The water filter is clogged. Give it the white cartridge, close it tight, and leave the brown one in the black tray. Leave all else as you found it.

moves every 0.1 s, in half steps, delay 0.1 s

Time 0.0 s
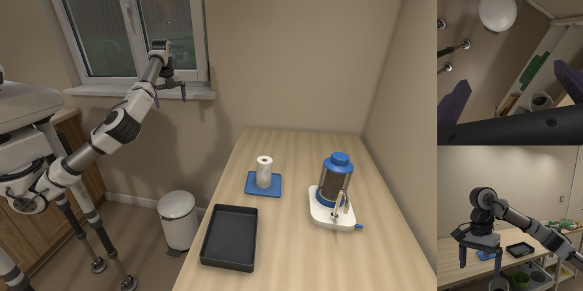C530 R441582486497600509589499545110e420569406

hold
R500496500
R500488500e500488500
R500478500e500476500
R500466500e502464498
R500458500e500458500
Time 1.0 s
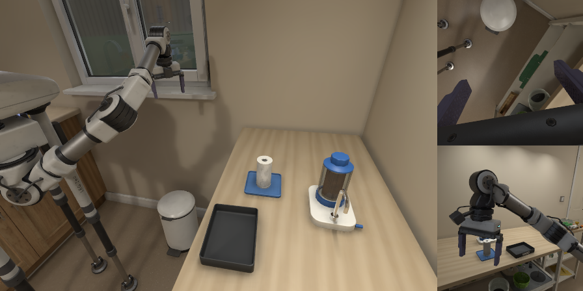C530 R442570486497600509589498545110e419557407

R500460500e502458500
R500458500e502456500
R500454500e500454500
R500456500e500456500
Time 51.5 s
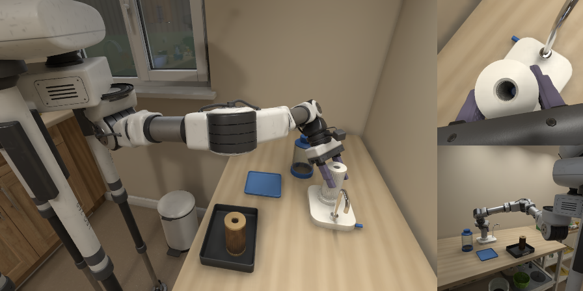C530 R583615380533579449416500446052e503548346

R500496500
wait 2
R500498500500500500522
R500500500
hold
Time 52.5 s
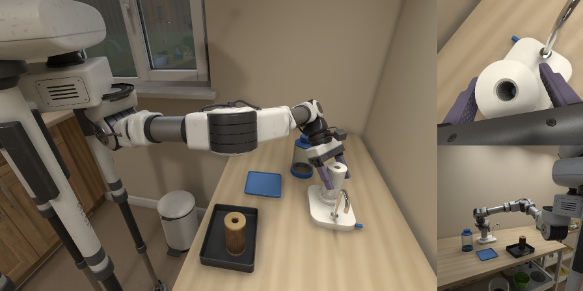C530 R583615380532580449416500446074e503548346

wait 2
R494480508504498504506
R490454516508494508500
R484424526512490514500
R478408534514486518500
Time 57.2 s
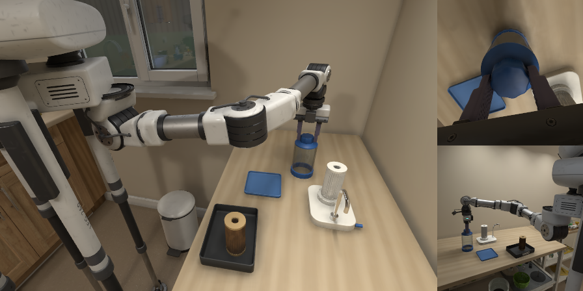C530 R574603427500600500592500460046e511553363

R500438500500458500500
R498422500500446498500
R498414498500440498500
R500412496500438500500
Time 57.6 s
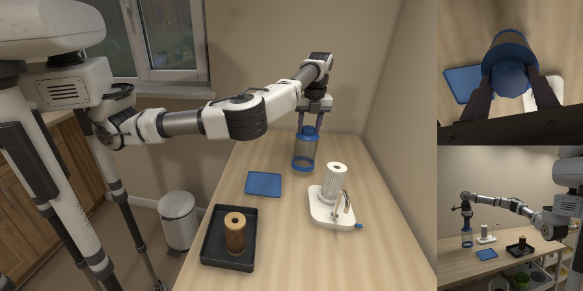C530 R574593427500600500599500485046e511548364

R502414490498436500500
R502416482498436500500
R504420466500436500500
R507428452500436500500
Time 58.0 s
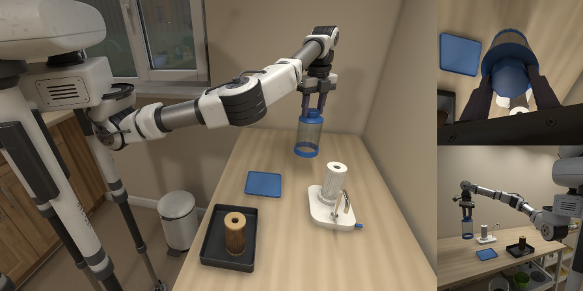C530 R574575425500600500596500529046e510540366

R511442438500436500500
R513456430498436498500
R515472420498438500500
R515482416500436500500
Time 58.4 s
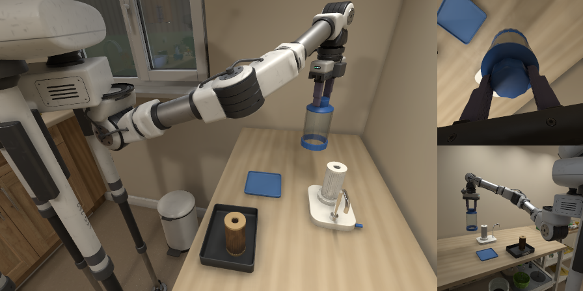C530 R576563414500600500574500567046e507534363

R515492412500436500500
R515500414500436500500e480490464
R515502418498440500500
R513502424498444500500
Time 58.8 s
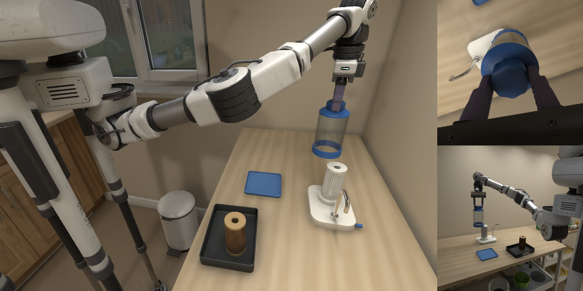C530 R579561397500600501538500592046e504534356

R509502440498456498500
R506502458500470500500
R504500480500484500500
hold
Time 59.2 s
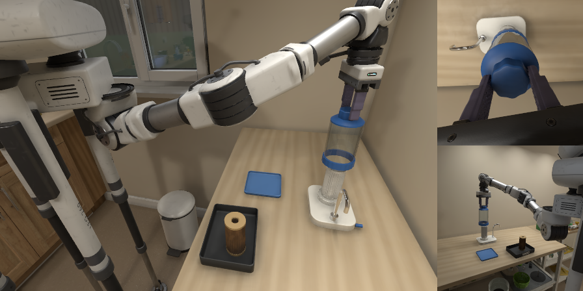C530 R581562385500600500508500600046e502533352

hold
hold
hold
R500522500500496500500
R500550500500490500500
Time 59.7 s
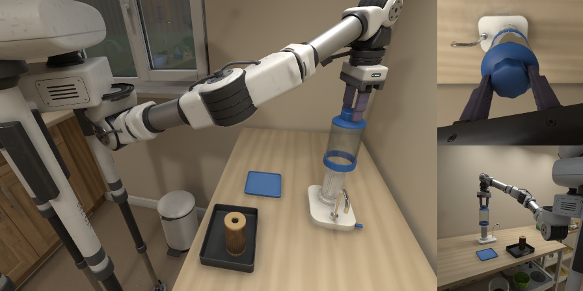C530 R581562384500600500505500600046e502533352

R500574498500488500500
R500582500500486500500
R500586500500486500500
R500584502500486500500
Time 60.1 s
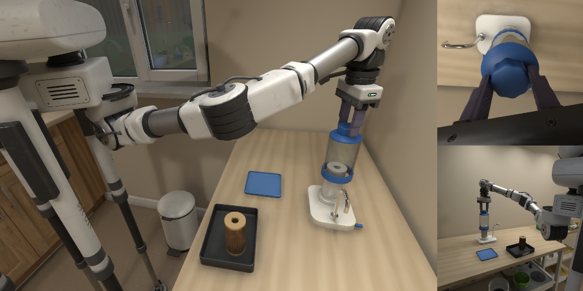C530 R581575384500600500497500600046e502540347

R500572498500488500500
R500556500500490500500
R500538500
R500526500
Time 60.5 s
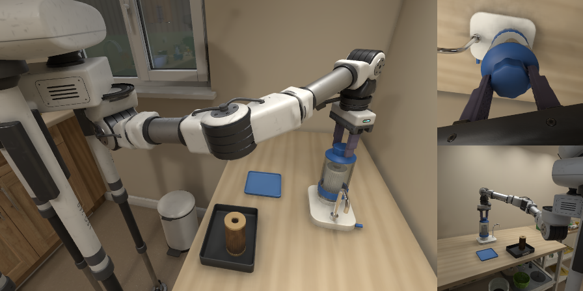C530 R581589384500600500489500599046e502548344

R500520500
R500518500
R500512500
hold
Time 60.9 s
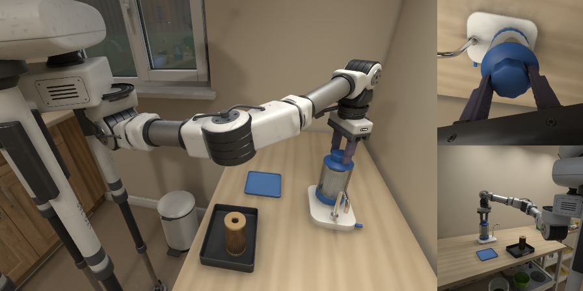C530 R581594384500600500488500599046e502550343

hold
R500506498500544500500
R500506498502588500500
R500504500502612500500
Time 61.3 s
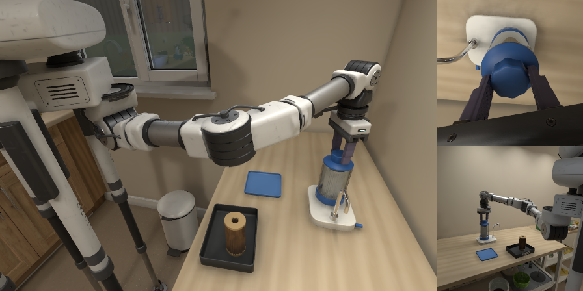C530 R581594384500600500506500600046e502550343

R500504500502614500500
R500504500502616500500
R500504500502616500500
R500504500504616500500
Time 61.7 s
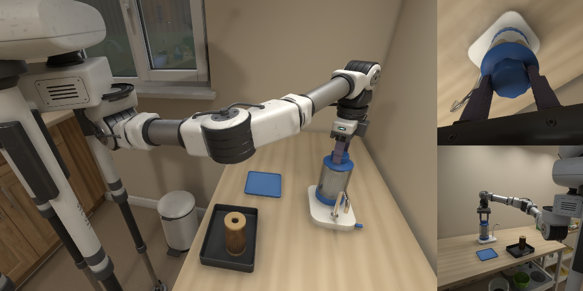C530 R581595384500600499575501567046e502549343

R502504500504614498500
R502504500502614498500
R502504500502616498500
R502502500502616498500
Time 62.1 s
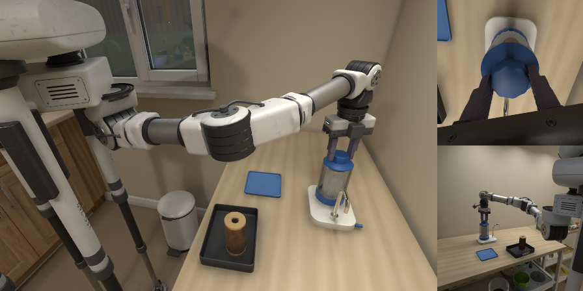C530 R581595384499600499600501495046e502548343

R502502500502616498500
R502502500502616498500
R502502500500616498500e498502498
R502502500500614498500
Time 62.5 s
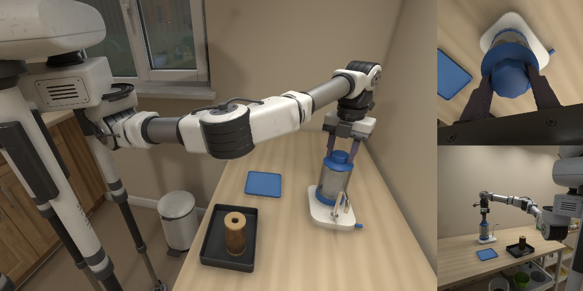C530 R581595384499600500566500425046e501547343

R502502500500614498500
R502502500500614498500
R502502500500616498500
R502502500502614498500
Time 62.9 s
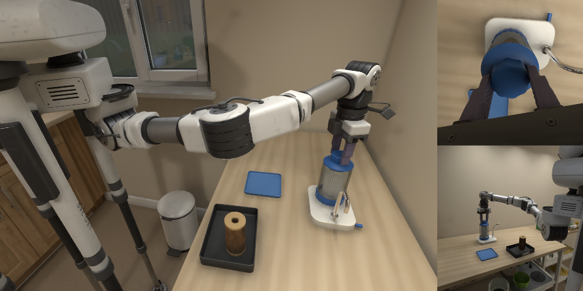C530 R581595384499600500494500400046e501546343

R502500500502614498500
R502500500502614498500
R502500500502614498500
R502500500502614498500
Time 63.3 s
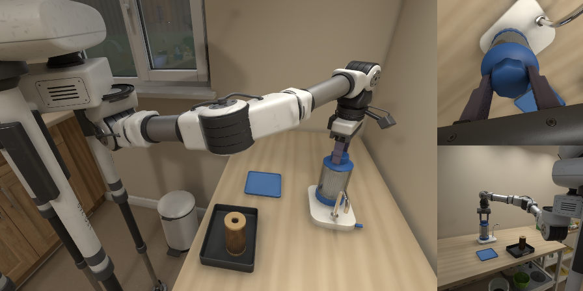C530 R581595384499600500425499434046e501545343

R502500500502614498500
R502500500502614498500
R502500500502614498500
R500500500502614498500
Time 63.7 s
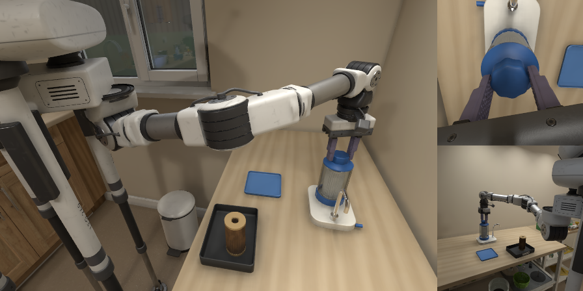C530 R581595384499600500400499507046e501543344

R500500500500606498513
R500500500500568498500
R500500500500522498500
R500500500500482498500
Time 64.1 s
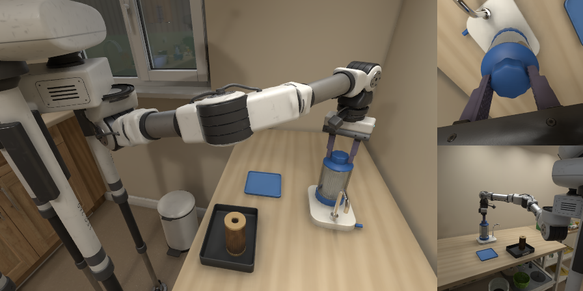C530 R581595384499600500421499562053e500541344

R500500498500458498500
R500498500500428500500
R500498500498402500500
R500498502498388500500
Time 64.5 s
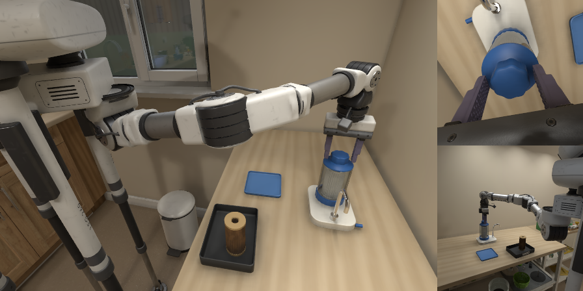C530 R581595384500600500405500530059e500541343

R500498500498386500500
R500498498500386500500
R500498500500386500500
R500500500500386500500
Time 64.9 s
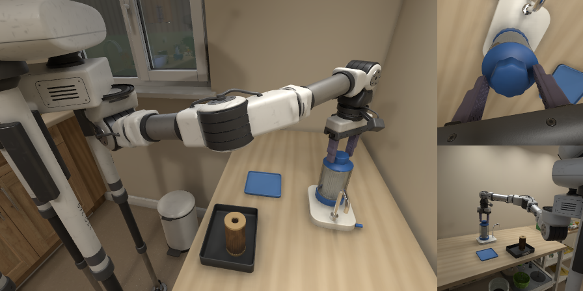C530 R581594384500600500411500454059e501543344

R500500500498384500500
R500502500498384498500
R500500500500386498500e500516494
R500500500500386500500
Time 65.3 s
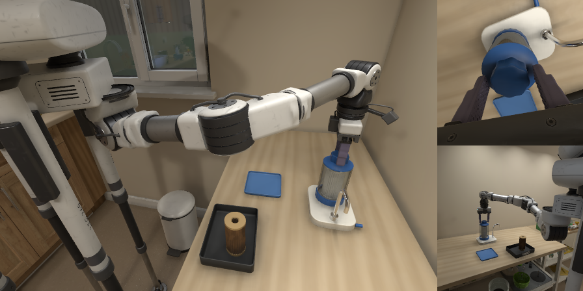C530 R581594384500600500481500402059e501545343

R500500500498386500500
R500500500498386500500
R500500500498386500500
R500500500500384500500
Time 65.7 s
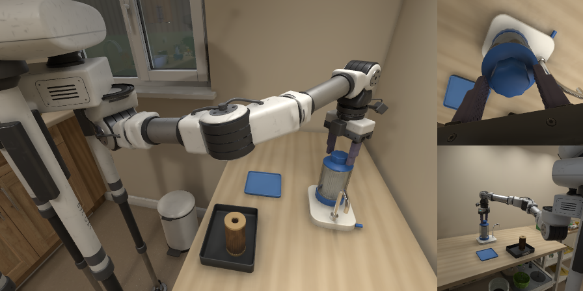C530 R581594384500600500556500417059e501547343

R500500500500384500500
R500500498500386500500
R500500500498386500500
R500502500498386500500
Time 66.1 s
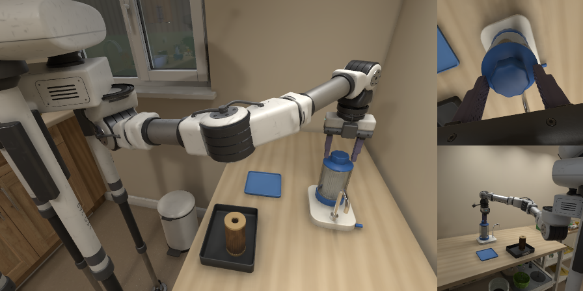C530 R581594384500600500596500473059e501548343

R500500500498386500500
R500500500500386500500
R500500500500386500500
R500502500500384500500
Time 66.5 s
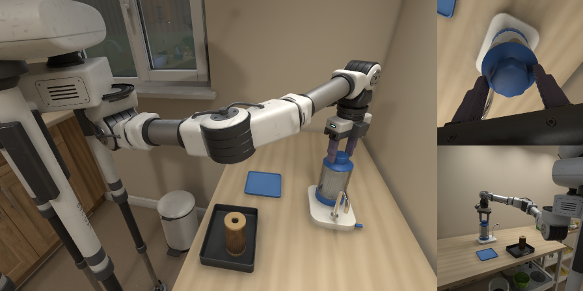C530 R581595384500600500587500549059e501549343

R500502500498384500500
R500502500498386500500
R500502500500386500475
R500502500500386500500
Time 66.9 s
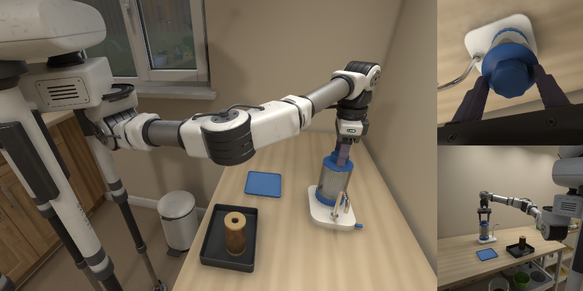C530 R581595384500600500526500597059e502550343

R500500500500392500500
R500500500498430500500
R500500500498470500500
hold
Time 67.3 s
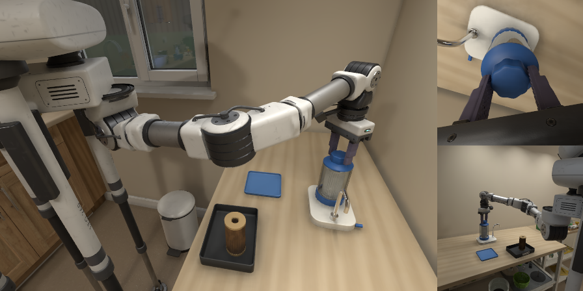C530 R581595384500600501466499594046e502550343

hold
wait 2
R500500500500546500500
R500500500500590500500
R500500500500616500500e500500500
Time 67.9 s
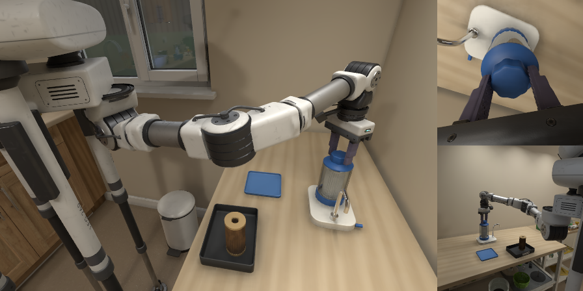C530 R581595384500600501474499597046e502550343

R500500500500616500500
R500500500500616500500
R500500500502616500500
R500500500502618500500
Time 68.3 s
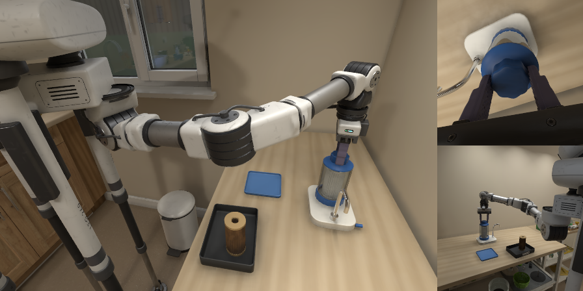C530 R581595384500600500551500586046e502550343

R500500500502618500500
R500500500502618500500
R500500500502616500500
R500500500502616500500
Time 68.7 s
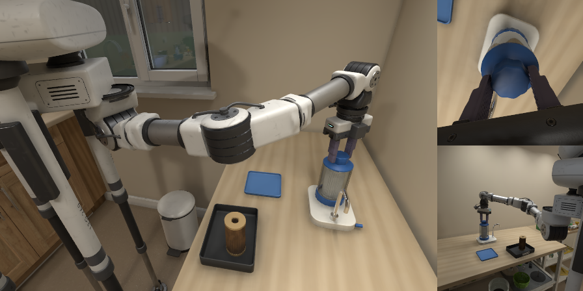C530 R581595384500600499598500522046e502549343

R500500500502616498500
R500500500502618498500e498500496
R500500500502618500500
R500500500502616500500
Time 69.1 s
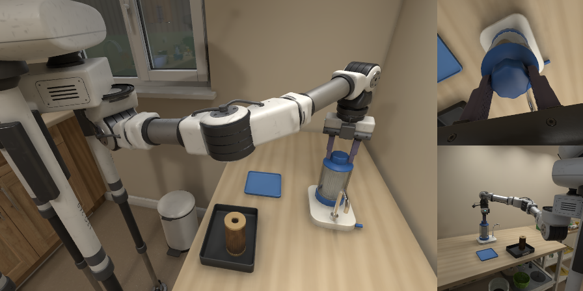C530 R581595384500600500583500444046e501548343

R500500500500616500500
R500500500502618500500
R500500500502618500500
R500500500502616500500
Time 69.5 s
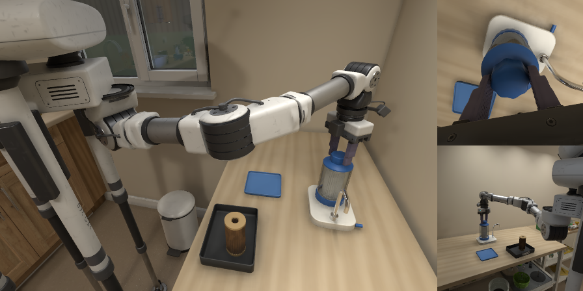C530 R581595384500600500517500401046e501547343

R500500500502616500500
R500500500502618500500
R500500500502618500500
R500500500502616498500e498500496
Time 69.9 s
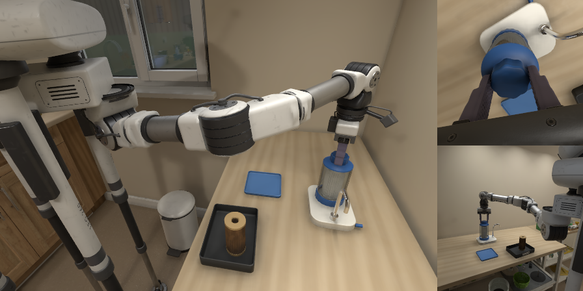C530 R581596384499600499440499420046e501545343

R500500500502616498500
R500500500502618498500
R500500500502618498500
R500500500502616498500
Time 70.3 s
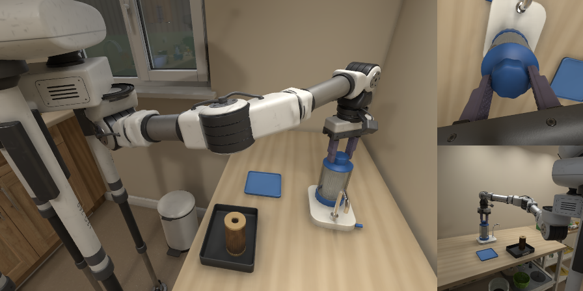C530 R581596384499600499401499488046e501544344

R500500500502608496513
R500500500502570496500
R500500500500524498500
R500500500500484498500
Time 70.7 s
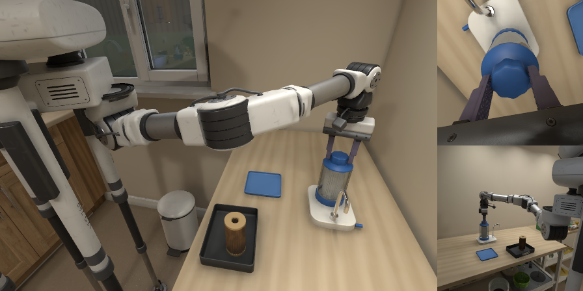C530 R581596384499600500416499554046e500542344

R500500500498456498500
R500500498500426498500
R502498500500402498500
R500498500500390500500
